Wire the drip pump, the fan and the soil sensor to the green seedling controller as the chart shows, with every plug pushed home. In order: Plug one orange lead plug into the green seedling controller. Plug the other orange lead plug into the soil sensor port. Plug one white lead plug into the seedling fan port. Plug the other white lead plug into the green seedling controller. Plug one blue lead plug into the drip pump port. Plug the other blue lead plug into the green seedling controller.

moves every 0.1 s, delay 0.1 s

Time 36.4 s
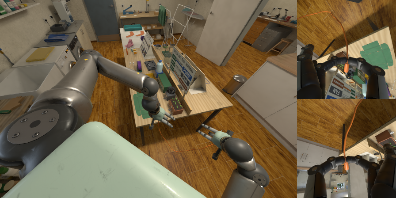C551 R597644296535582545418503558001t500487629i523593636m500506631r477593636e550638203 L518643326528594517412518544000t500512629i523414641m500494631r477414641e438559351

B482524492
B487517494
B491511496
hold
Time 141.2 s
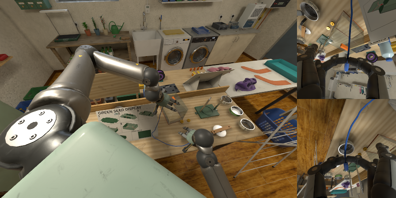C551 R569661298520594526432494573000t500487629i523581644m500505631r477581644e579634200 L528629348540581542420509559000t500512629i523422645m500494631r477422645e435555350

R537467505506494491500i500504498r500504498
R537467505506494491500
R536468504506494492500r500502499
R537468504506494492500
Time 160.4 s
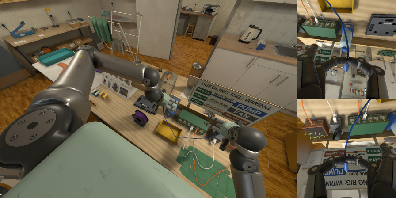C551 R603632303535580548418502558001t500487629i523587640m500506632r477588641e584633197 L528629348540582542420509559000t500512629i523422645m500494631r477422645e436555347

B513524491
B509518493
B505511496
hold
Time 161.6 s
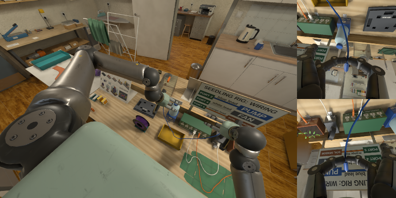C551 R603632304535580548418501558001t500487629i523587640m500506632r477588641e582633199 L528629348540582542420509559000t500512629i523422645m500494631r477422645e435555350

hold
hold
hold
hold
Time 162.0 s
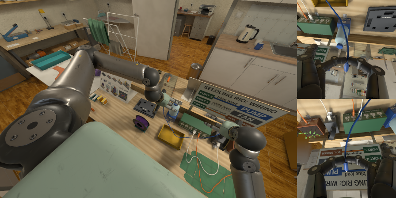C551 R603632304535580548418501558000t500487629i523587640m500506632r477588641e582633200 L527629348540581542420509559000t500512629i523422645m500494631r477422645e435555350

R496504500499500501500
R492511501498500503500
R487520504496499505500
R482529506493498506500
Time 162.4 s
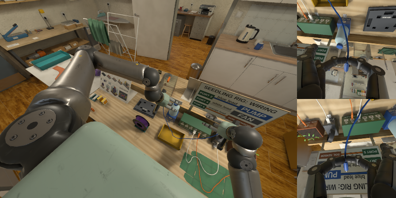C551 R600635304532583546418500558000t500487629i523587640m500506632r477588641e581633200 L527629348540581542420509559000t500512629i523422645m500494631r477422645e435555350

R478536508492498508500
R474542509491499510500
R472545509490499510500
R473545509490498510500r500500499
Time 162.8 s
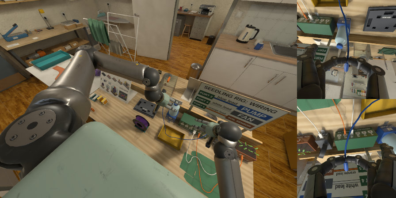C551 R590653308520591535417497556000t500487629i523587640m500506632r477588641e571636205 L528629348540582542420509559000t500512629i523422645m500494631r477422645e435555350

R472545509490498511500r500501499
R472545508490498510500i500502499
R472545509490498510500i500503498r500503498
R473545509491498510500i500504498r500503498
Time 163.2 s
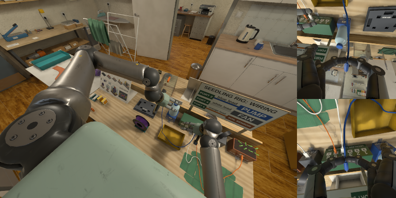C551 R578673312505598521416493554000t500487629i523588640m500505632r477588640e559637213 L528629348540581542420509559000t500512629i523422645m500494631r477422645e435555350

R477539508492499509500r500504498
R480533506493499508500i500503498r500503498
R486523503495499505500
R492512501497499503500r500501499
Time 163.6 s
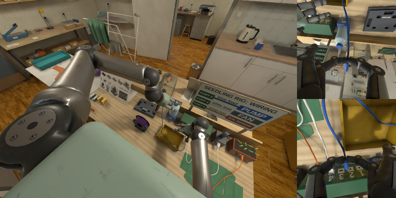C551 R568689315492599508416488554000t500487629i523592637m500505632r477592637e550636222 L528629348540581542420509559000t500512629i523422645m500494631r477422645e435555350

R498504500
hold
hold
hold
hold
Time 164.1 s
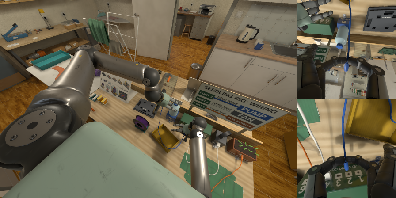C551 R566692316490599507416488553000t500487629i523593637m500505632r477593637e548635225 L528629348540581542420509559000t500512629i523422645m500494631r477422645e435555350

hold
hold
R501499498
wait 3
R501500500
hold
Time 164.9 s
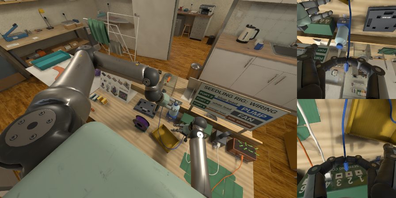C551 R567691316490599507416488553000t500487629i523593637m500505632r477593637e548635225 L528629348540581542420509559000t500512629i523422645m500494631r477422645e435555350

hold
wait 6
L501499498
R502499497 L503499497 B500502501
R504499495 L505499495 B501504501
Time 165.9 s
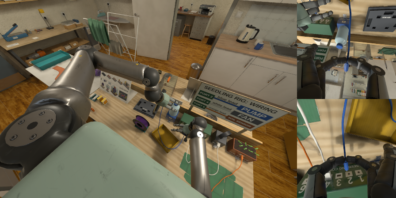C551 R567692316490599507416488553000t500487629i523593637m500505632r477593637e548635225 L528629348540581542420509559000t500512629i523422645m500494631r477422645e435555350

R506499494501501500500 L506499494 B501506501
R508499493 L507499494 B501508502
R510500491 L510499492500501500500 B501510503
R510499490 L511499490 B502511503
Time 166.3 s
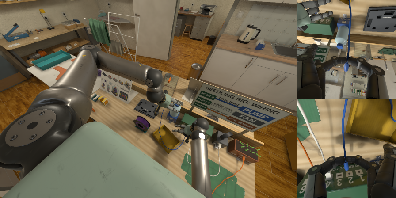C551 R569692314490599508417487554000t500487629i523593637m500505632r477593637e548636223 L530629346540582542420509559000t500512629i523422645m500494631r477422645e439555351

R512499488500501500500 L513499489500501500500 B502513503
R514500487 L515499489 B502514504
R514499487 L515499488 B502514504
R514499487500501500500 L515499487500501500500 B502515504
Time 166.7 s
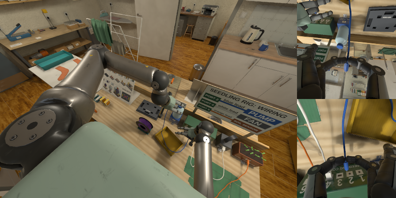C551 R575692309490599508417487555000t500487629i523593637m500505632r477593637e548636220 L536629343540582541420509560000t500512629i523422645m500494631r477422645e447555352

R515499486 L516499486 B502516504
R514499486499501499500 L515499486500501500500 B502516504
R514499486 L515499487 B502515504
R514500486500501500500 L515499488500501500500e521498498 B502515504
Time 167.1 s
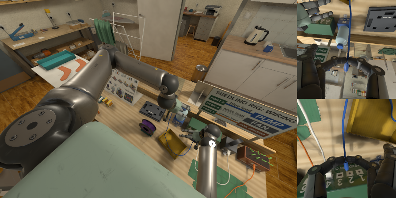C551 R581692304490599507418488556000t500487629i523593637m500505632r477593637e548637218 L543629337541582541421509561000t500512629i523422645m500494631r477422645e458555352

R514499487e503501497 L514499488e520497497 B502514504
R511499489500501500500e504501498 L512499489e518498497 B502513504
R510500489e503501498 L511499489500501500500 B501511503
R509500490 L510499491 B501510503
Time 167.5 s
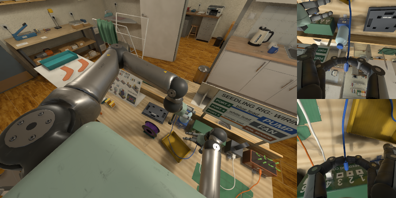C551 R587691299490599508419488557000t500487629i523593637m500505632r477593637e549637215 L549629333541582540422509562000t500512629i523422645m500494631r477422645e467553350

R507499492 L508499492 B501508502
R505499494 L506499493 B501506501
R504499496500501500500 L503499496 B501504501
L502499497
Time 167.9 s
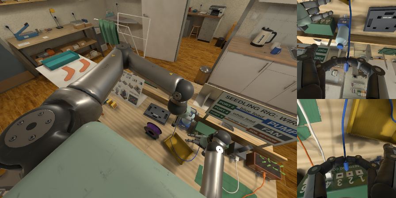C551 R590692296491599507419488557000t500487629i523593637m500505632r477593637e549637214 L553629330542582540422509562000t500512629i523422645m500494631r477422645e473553349

hold
hold
hold
hold
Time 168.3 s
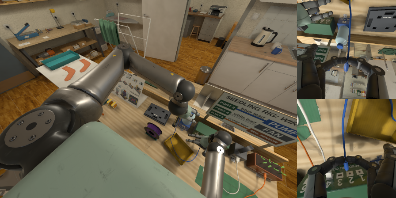C551 R590691296491599508419488558000t500487629i523593637m500505632r477593637e549638214 L553629329542582540422509562000t500512629i523422645m500494631r477422645e473553349

hold
R502504508501500499500
R505509516502500499500
R506510519502500499500
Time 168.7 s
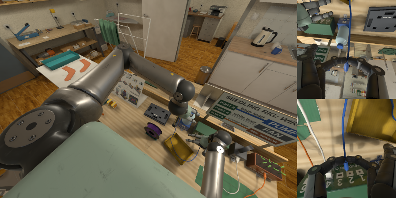C551 R591692297491599508419488558000t500487629i523593637m500505632r477593637e549637215 L553628330542582540422509562000t500512629i523422645m500494631r477422645e473553349

R505509517502500499500
R504506511
R503503505501500499500
R502502502
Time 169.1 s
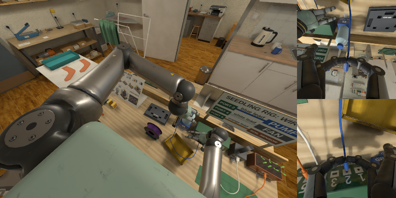C551 R593696304492599510419488557000t500487629i523593637m500505632r477593637e551636221 L553629329541582540422509562000t500512629i523422645m500494631r477422645e473553349

R502501502
R502499503
R502498502
R501498501
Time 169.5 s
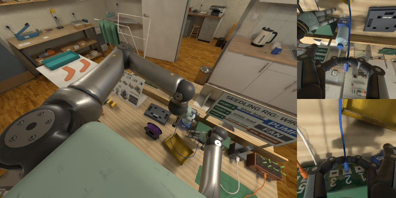C551 R594697306493599510419488557000t500488629i523593637m500505631r477593637e551636223 L553628330542582540422509562000t500512629i523422645m500494631r477422645e473553349

hold
hold
R502498504i500501500
R504498507i500501499r500501499
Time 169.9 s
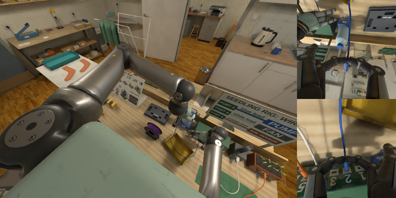C551 R595697306493599511419488557000t500488629i523593637m500505631r477593637e552636223 L553629330542582540422509562000t500512629i523422645m500494631r477422645e473553349

R505497508m500493496
R505495508t500505497m500492495
R505494508i500499501r500499501
R505495507t500506497m500491494
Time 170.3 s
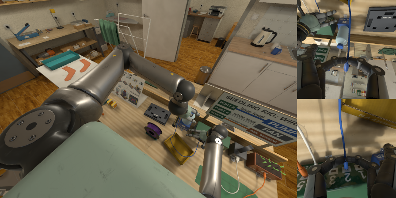C551 R596697308492599510419488558000t500487629i523593636m500505631r477594636e553635226 L553628330542582540422509562000t500512629i523422645m500494631r477422645e473554350

Ri500498502m500490494r500497502
R503495505t500507496i500497502m500489493r500497502
hold
Rt500509495i500497502m500488491r500497502
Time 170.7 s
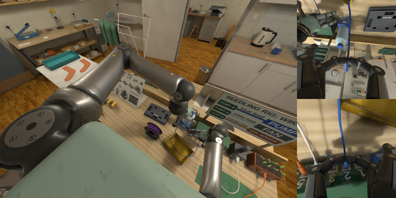C551 R596696309492599510419488558000t500487629i523591638m500505632r477591638e554635226 L553628330542582540422509562000t500512629i523422645m500494631r477422645e473554350

hold
R502497503i500497502m500486490r500497502
R501498501t500510494m500485490r500497502
R500499500
R498500498t500511493i500497501m500484488r500497502
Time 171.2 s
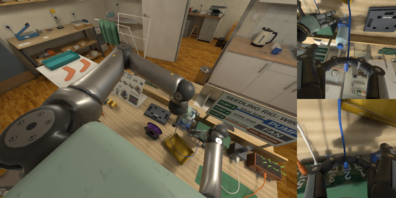C551 R596696308492599510419488558000t500488629i523588640m500505632r477587640e553635225 L553629330542582540422509562000t500512629i523422645m500494631r477422645e473554350

hold
Rt500512493i500496502m500482487r500497502
Rt500511493i500495503m500484488r500497502
Rt500507496i500494503m500489493r500496502
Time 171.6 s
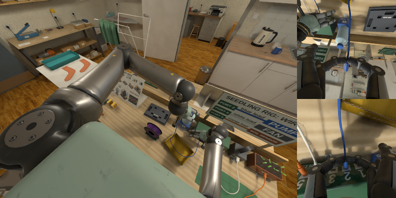C551 R595697307493599511419488558000t500488629i523584642m500505632r477584642e552635224 L553629329542582540422509562000t500512629i523422645m500494631r477422645e473553349

Rr500498501
R500499499t500504497i500503498m500494495r500504497
R500499500t500499499i500513492m500504498r500513492
Rt500494500i500519489m500511499r500515490
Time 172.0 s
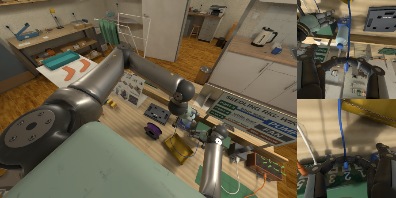C551 R595697308493599510419488557000t500488629i523581643m500505631r477584642e552635224 L553629329542582540422509562000t500512629i523422645m500494631r477422645e473553349

R500498500t500494500i500517489m500511500r500513491 L499500498
Rt500494500i500511491r500510492 L497503495498500501500e499498500
Rt500501500m500501500 L493507491496500503500e500495500
R500497499t500499500i500504496m500502500 L488512485493500504500e500490501
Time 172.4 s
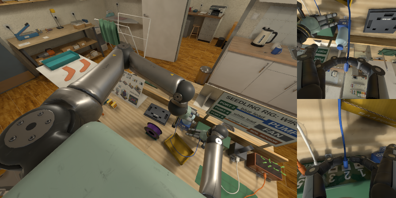C551 R596696308493599511419488557016t500482629i523599632m500516631r477600631e553635225 L552630328540583538422509562000t500512629i523422645m500494631r477422645e473553349

R499494497t500498500i500502498m500503500e501499500 L484518478491500506500e501486500
R499490495t500497500r500501499 L479523473488499508500i500501500m500509495e504485499
R501486493501500499500 L476528470486499509500t500494497m500510494e501490499
R503485487502500497500i500502498 L478532470485500509500t500493496m500512493e497509501
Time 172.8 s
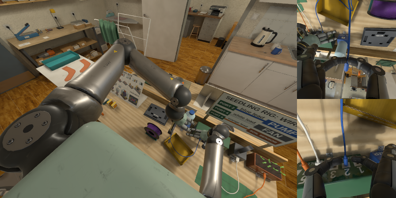C551 R596694307493599511419488557020t500481629i523598633m500518631r477602629e552636224 L544640319532591526421511560000t500512629i523422645m500494631r477422645e474548349

R506482482504500494500i500505496 L482533473486500509500t500495498i500497499m500507496r500498499e497521502
R510480477506501491500 L489535478488500508500t500496498i500492497m500506497r500493497
R512481472507501489500 L498538482491500506500i500490496r500491496
R515482467508500487500 L506540487493500504500e506536495
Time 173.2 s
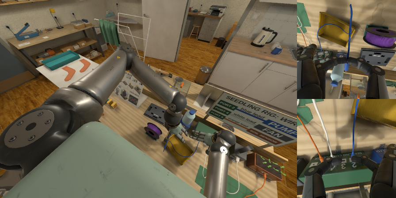C551 R599686299504598518418493557021t500480629i523600631m500519631r477603629e552638213 L538655308520598507419512558000t500512629i523417643m500494631r477418643e475554349

R518483465509500486500i500502498 L511541492495501503500
R519483463509500485500 L514542496496501503500i500498498r500498499
R519483463510500484500 L516539499496501503500i500497498r500498498
R518484464510500485500i500502498e473492460 L517533504497500502500r500497498
